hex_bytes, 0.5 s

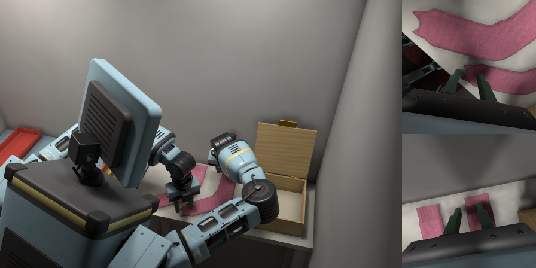R 85 1044 1030, 8 94 32, 97 0 -23, 36. L -70 1045 850, -1 100 0, 94 1 35, 40. Base. Camera 1072, 0 64 77, 100 1 0

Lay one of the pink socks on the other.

7CC8018A6800800800AD27FA8038AF800800800A32800800800
